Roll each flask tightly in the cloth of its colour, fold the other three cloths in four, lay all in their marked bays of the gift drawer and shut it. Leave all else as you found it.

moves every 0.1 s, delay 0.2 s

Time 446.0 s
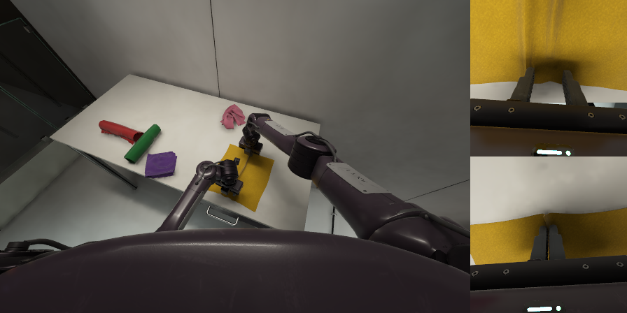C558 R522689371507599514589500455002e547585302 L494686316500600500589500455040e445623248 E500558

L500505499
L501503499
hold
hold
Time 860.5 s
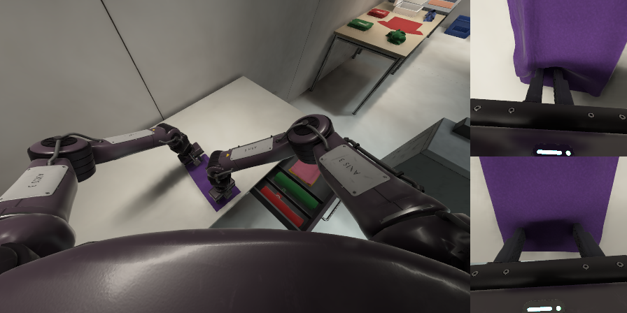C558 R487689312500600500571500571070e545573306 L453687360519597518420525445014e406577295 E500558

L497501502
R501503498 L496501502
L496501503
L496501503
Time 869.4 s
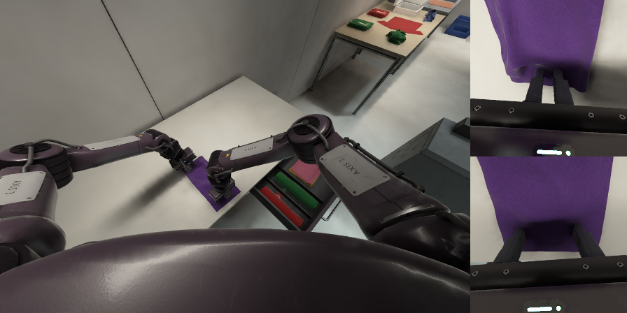C558 R487689312500600500571500571070e545573306 L445686352518597519420526445014e397574289 E500558

R501503499 L506489504
L508491506
L509493507
L509495508
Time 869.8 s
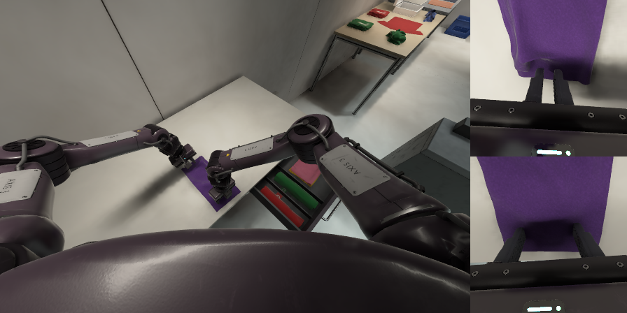C558 R487689312500600500571500571070e545573306 L446681354518597518420525445014e397572290 E500558

L510496509
L510497509
R501502498 L510498508
L509500508
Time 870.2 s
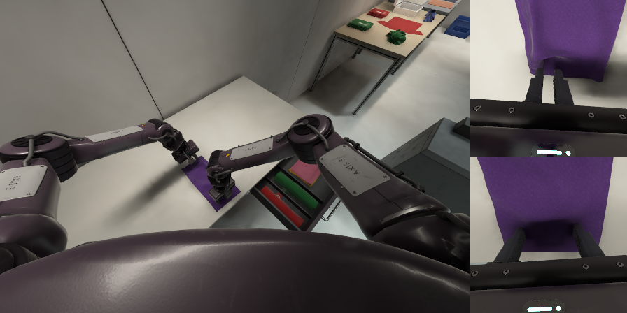C558 R487689312500600500571500571070e545573306 L451679358518597518420525445014e401573294 E500558

L510502508
L509503507
L509505506
L506508504
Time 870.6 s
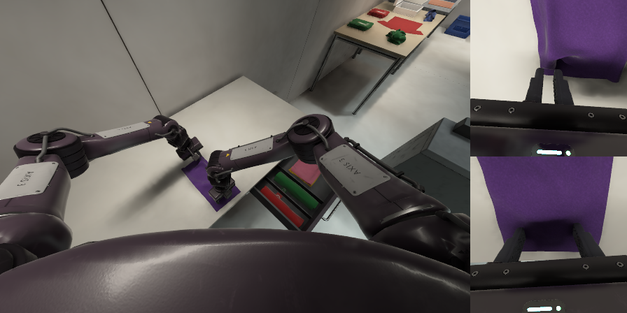C558 R487689312500600500571500571070e545573306 L455680362518597518420525445014e406574296 E500558

L503510501
R501503498 L501510499
L500508499
L500505499
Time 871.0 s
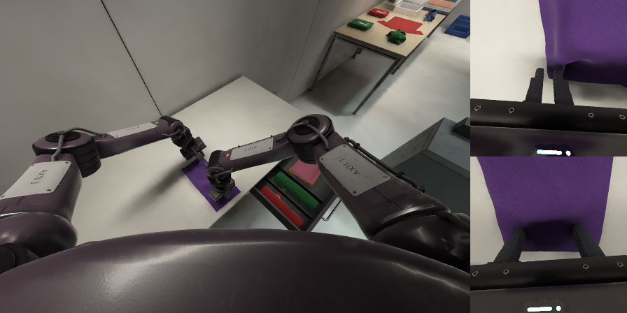C558 R487689312500600500571500571070e545573306 L456684364518597518420525445014e410576297 E500558

R501502498 L501502499
hold
hold
R501503498
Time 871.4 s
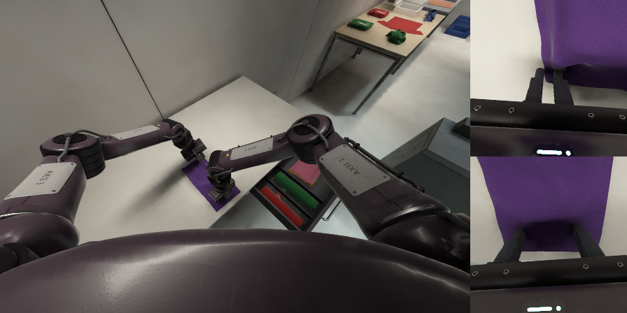C558 R487689312500600500571500571070e545573306 L456686364518597518420525445014e411577297 E500558

hold
R501502498
L501500499
hold
R501503498 L501500499
L501501499
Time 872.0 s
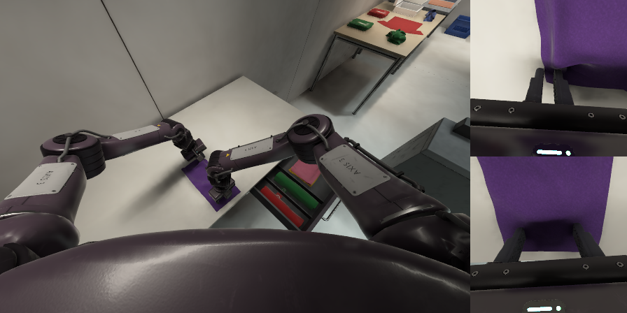C558 R487689312500600500571500571070e545573306 L456686364518597518420525445014e411577297 E500558

hold
R501502498 L500500498
L500500499
L499501501
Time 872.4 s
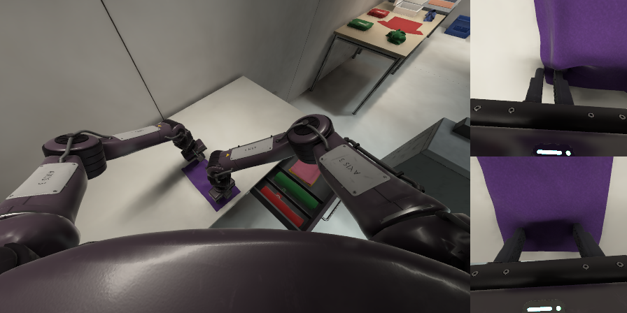C558 R487689312500600500571500571070e545573306 L456687364518597518420525445014e411578297 E500558

L499501502
R501503498 L499500502
L498500503
R501502498 L498501503
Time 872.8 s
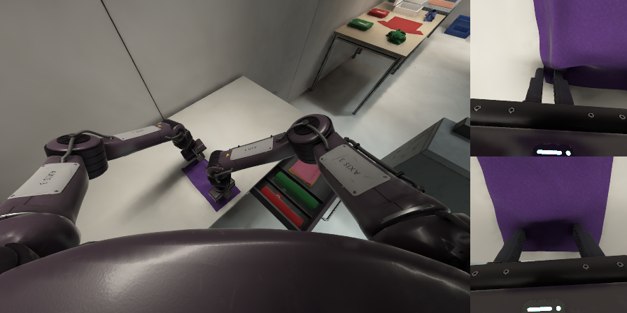C558 R487689312500600500571500571070e545573306 L455687365518597518420525445014e412578298 E500558

L498501503
L498501503
R501503498 L497501503
L497501503
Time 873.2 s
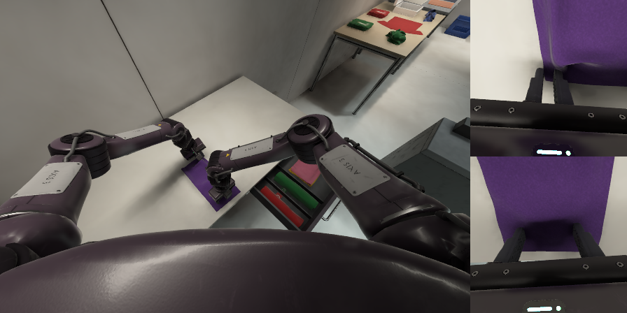C558 R487689312500600500571500571070e545573306 L455688367519597518420525445014e413578299 E500558

L497501503
hold
hold
hold
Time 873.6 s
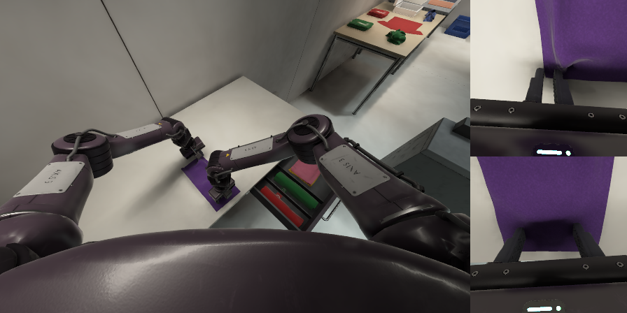C558 R486689312500600500571500571070e545573306 L454688368518597518420525445014e414578299 E500558

L500498499
L500496500
L500492500
L500487500
L500483499
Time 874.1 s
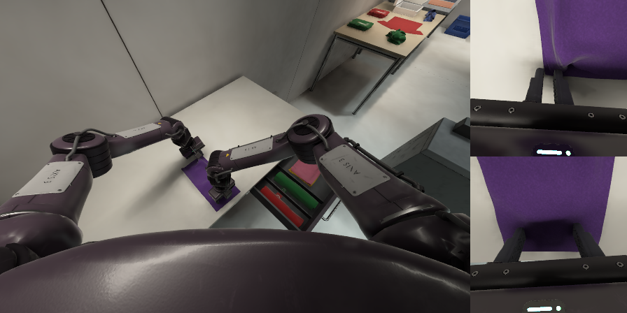C558 R487689312500600500571500571070e545573306 L453687368518597518420525445014e413577299 E500558

L500480499
L499479497
L498479495
R501502498 L496479493
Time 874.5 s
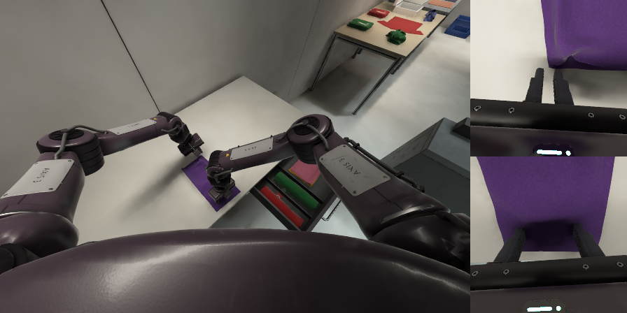C558 R487689312500600500571500571070e545573306 L453679368518597518420525445014e409573298 E500558

L495480491
L494482489
R501503498 L493483487
L492485487
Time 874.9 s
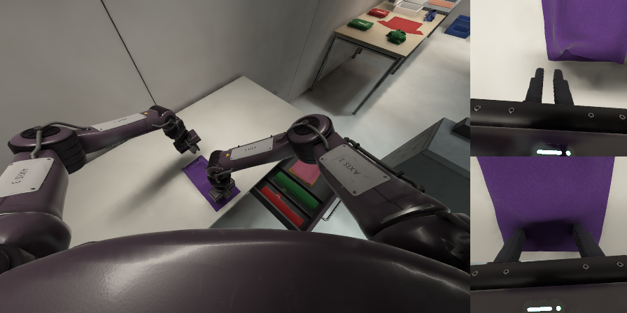C558 R487689312500600500571500571070e545573306 L451670365518597518420525445014e402569295 E500558

L493486487
L494489488
L495491490
L497494493
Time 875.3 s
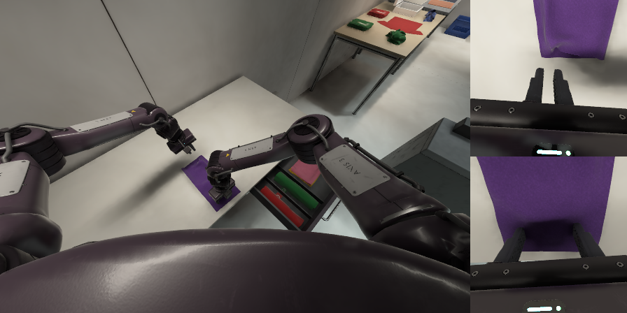C558 R487689312500600500571500571070e545573306 L447664360518597518420525445014e395566291 E500558

L499497495
hold
hold
L501499499
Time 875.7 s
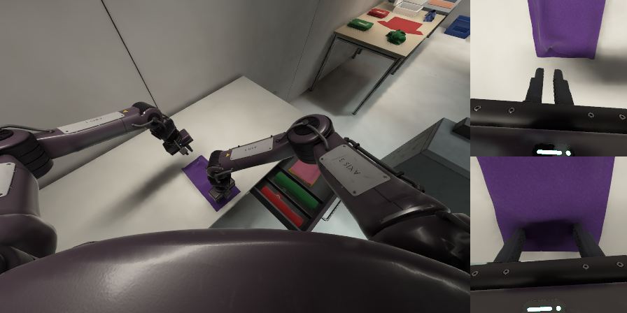C558 R487689312500600500571500571070e545573306 L446662357518597518420525445014e393565289 E500558

hold
hold
R501502498
hold
R501501499
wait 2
R502501498
R504502496
R506501493500499500500
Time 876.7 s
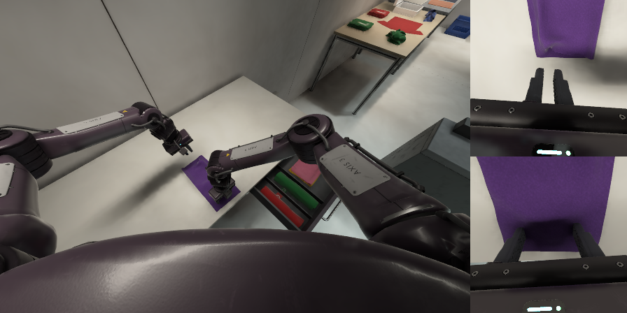C558 R487689312500600500571500571070e546573306 L446662357518597518420525445014e393565289 E500558

R508501491
R509502492500499500500
R509502492
R509501492500499500500
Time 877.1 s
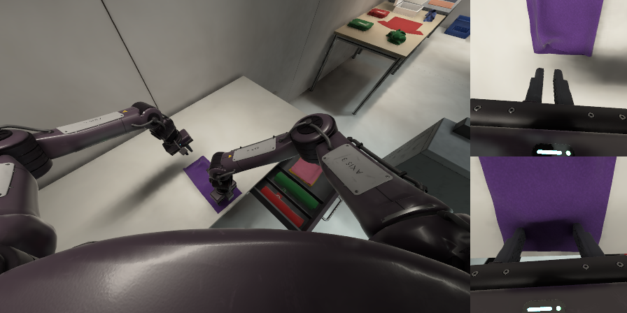C558 R489689309500600500570500572070e548573306 L446662357518597518420525445014e393565289 E500558

R508502493499498500500
R508502493
R509502492500499500500
R508502492
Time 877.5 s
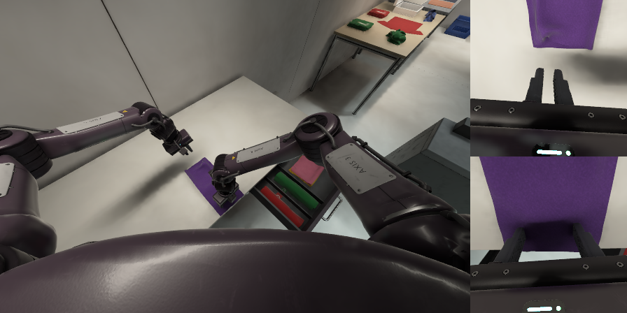C558 R492689307500600500568500573070e550573307 L446662357518597518420525445014e393565289 E500558

R506502494
hold
hold
hold
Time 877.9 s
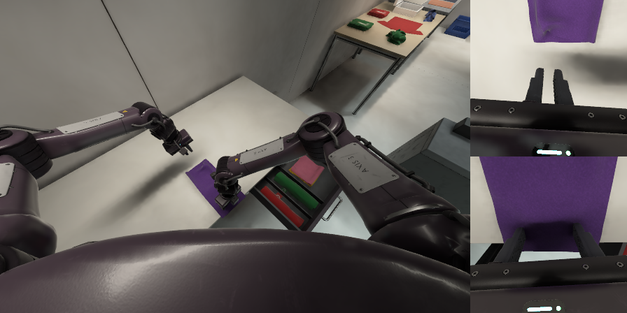C558 R493689305500600500568500573070e552572307 L446662357518597518420525445014e393565289 E500558

R502498499
R502496498
R502491498
R502485499
R501479499
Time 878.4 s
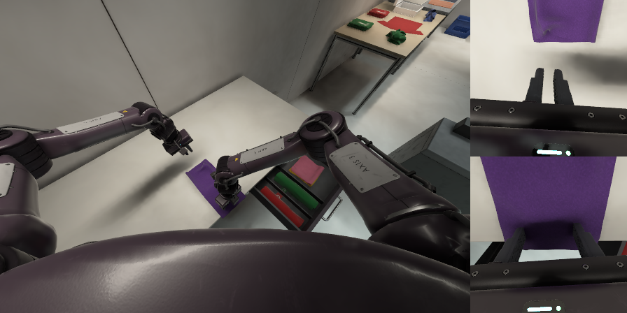C558 R494687304500600500568500573070e552571307 L446662357518597518420525445014e393565289 E500558

R501476499
R502474498
R503473498
R502474497
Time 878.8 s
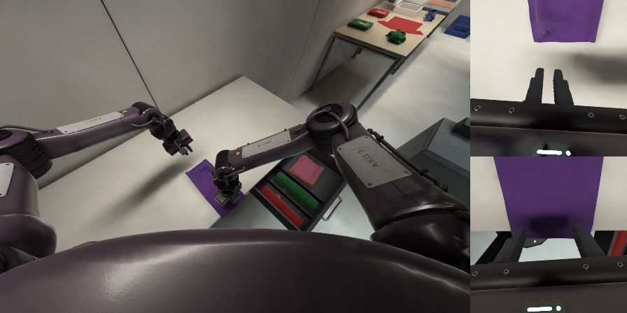C558 R494677304500600500568500573070e555565309 L446662357518597518420525445014e393565289 E500558

R503476497
R503479497
R503483497
R502488498
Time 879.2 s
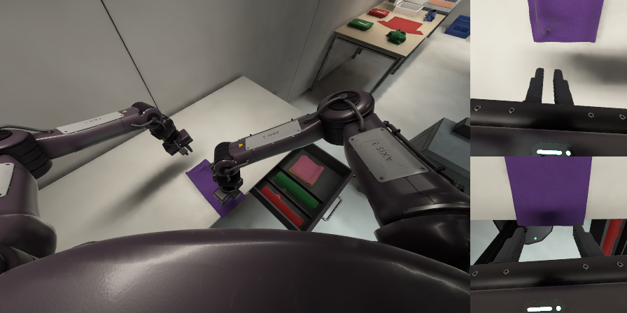C558 R495666304500600500568500573070e558559310 L446662357518597518420525445014e393565289 E500558

R502493498
hold
R501499499
hold
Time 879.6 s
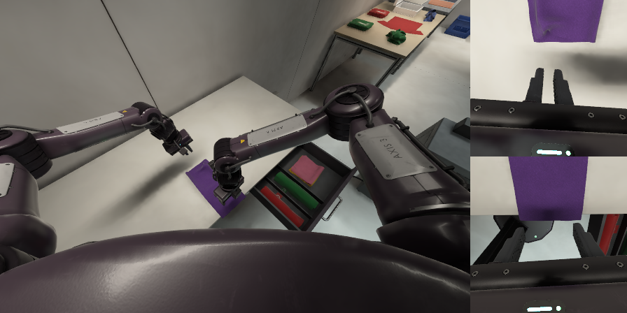C558 R495662303500600500568500573070e559557311 L446662357518597518420525445014e393565289 E500558

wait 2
B499496506
B497490516
B496483528
B495476539
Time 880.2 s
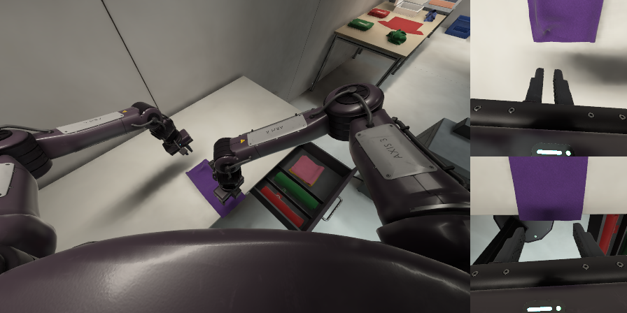C558 R495663303500600500568500573070e560557310 L446662357518597518420525445014e394565287 E500558

B493469549
B492464557
B491461563
B491457569
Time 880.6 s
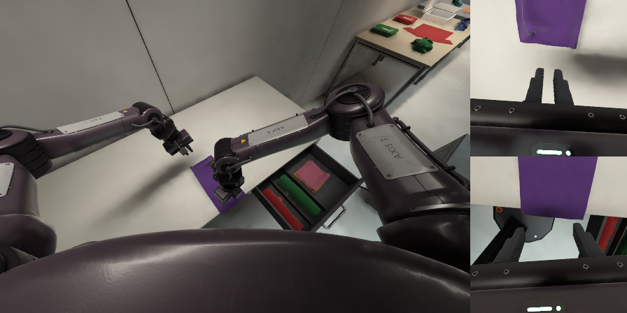C558 R496662303500600500568500573070e560557311 L446662357518597518420525445014e394565286 E500558

B491455573
B491453576
B491453576
B491454574
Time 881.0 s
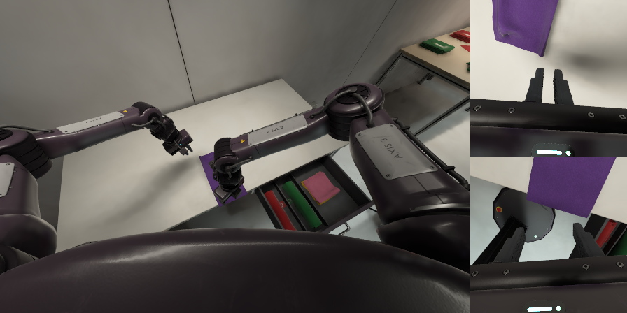C558 R495662303500600500568500573070e560557312 L446662357518597518420525445014e394565285 E500558

B491456571
B491459566
B492463559
B493469551
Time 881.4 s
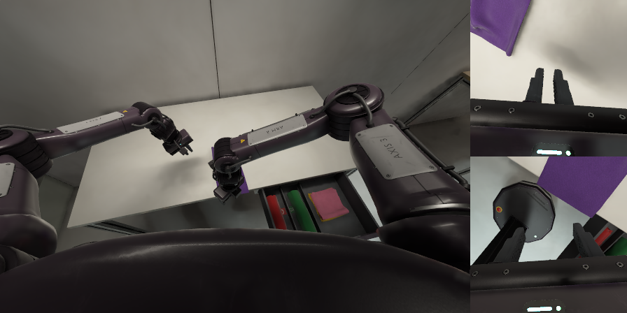C558 R495662304500600500568500573070e559557312 L446662358518597518420525445014e393565286 E500558

B494475542
B496481532
B497487521
B499494509
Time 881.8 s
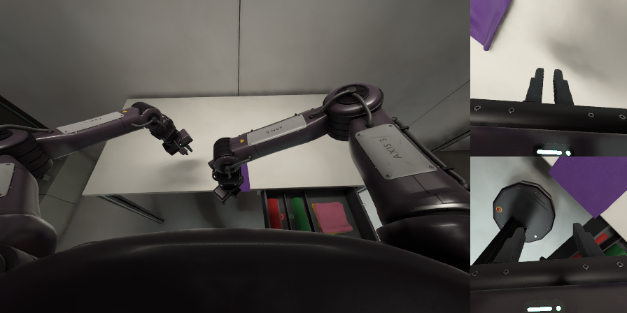C558 R495662304500600500568500573070e558557311 L445662358518597518420525445014e392565288 E500558

hold
hold
hold
hold
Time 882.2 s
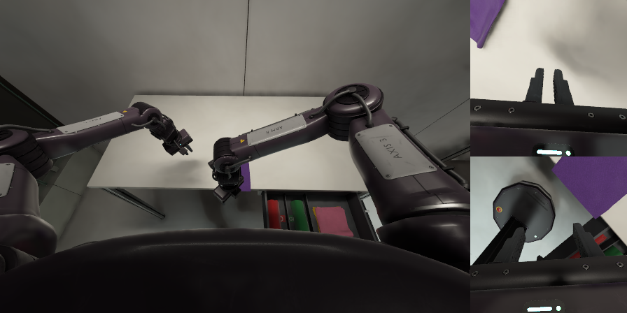C558 R495663303500600500568500573070e559557311 L445662357518597518420525445014e393565289 E500558

hold
hold
hold
hold
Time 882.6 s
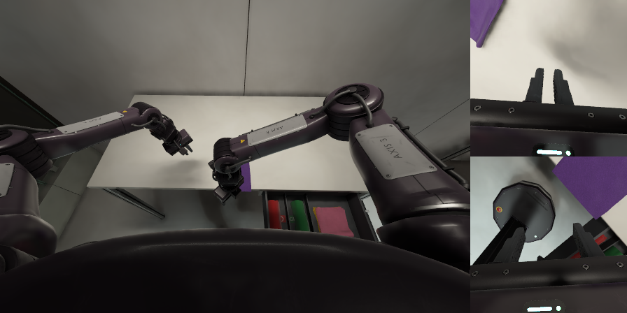C558 R495662303500600500568500573070e560557311 L446662357518597518420525445014e393565289 E500558

hold
hold
R502499499
R504500499501498500500
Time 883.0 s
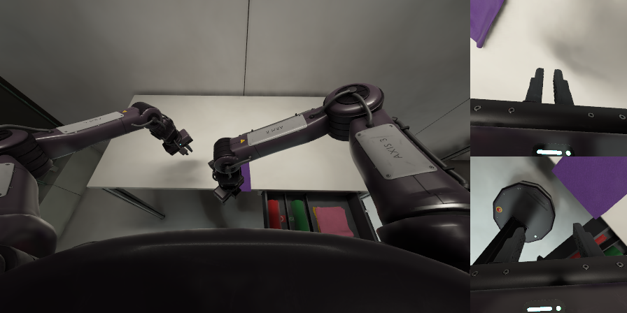C558 R495662303500600500568500573070e559557310 L446662357518597518420525445014e393565289 E500558

R507501499501496499500
R510501499501494498500e504501500
R513502499502492498500e505504499
R516503498502490497500e506504499
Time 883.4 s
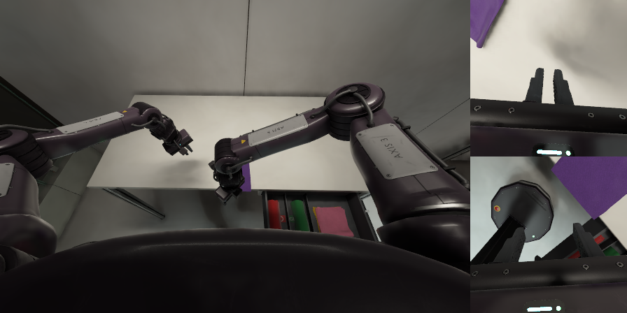C558 R497663303501600501565499576070e560557311 L446662357518597518420525445014e393565289 E500558

R520503498503487496500e507503499
R523503498503485496500e510502499
R524503498503483496500e512501499
R526503497503481495500e512503498
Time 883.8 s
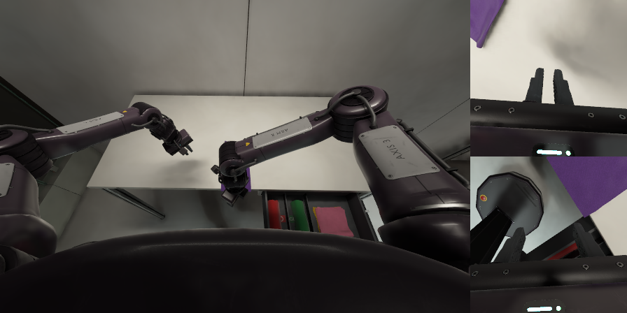C558 R504664303506600505550493586070e564559310 L446662357518597518420525445014e393565289 E500558

R527503495502479494500e512506497
R525503492502477494500e513507497
R519502488501475496500e513508496
R505502480499474500500e516515494
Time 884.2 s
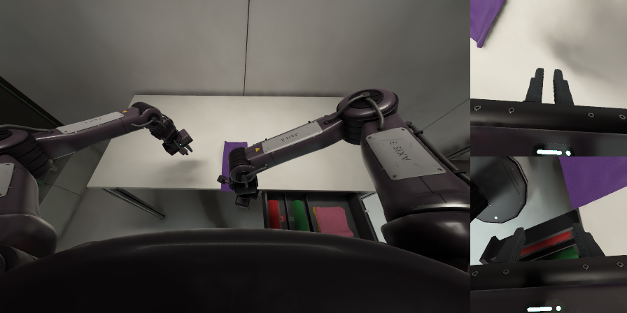C558 R515666302511599511520487597070e570561309 L445662357518597518420525445014e393565289 E500558

R478501470496479507500e512527491
R451497464493488515500e506534489
R435490464492497520500e503536487
R430483467491502523500e502537484
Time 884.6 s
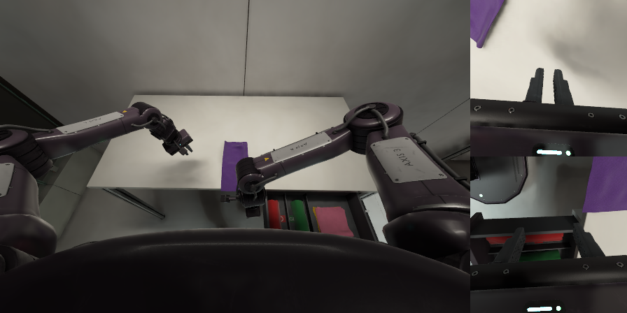C558 R510667291501599511487490599070e574571305 L445662357518597518420525445014e392565289 E500558

R430476472490505524500e503537481
R434470479490507524500e503538478
R440464488491509524500e503537474
R446461497491512523500e503536471
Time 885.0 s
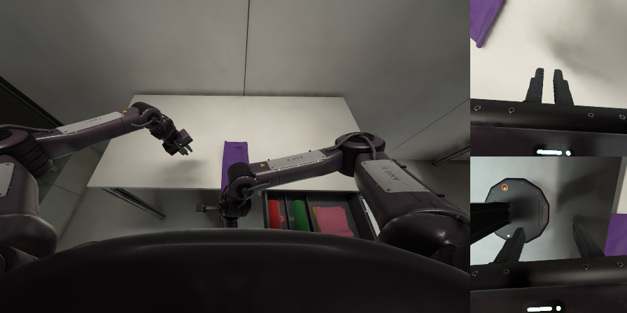C558 R480658278468595497492500600070e574588297 L446662357518597518420525445014e393565289 E500558

R454459507491514522500e503534469
R463460516492516521500e504532466
R473463526493518520500e504530463
R484468535492520518500e504528461
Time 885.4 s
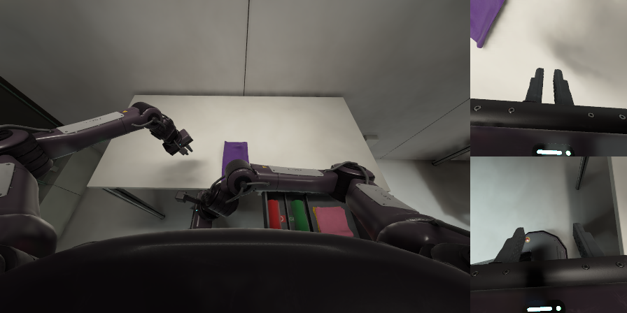C558 R457641279438578495508513599070e575603284 L446662357518597518420525445014e393565289 E500558

R494473543491523517500e502526459
R502478549488526517500e500523457
R509484549484528517500e497520455
R511490542482528518500e495517454
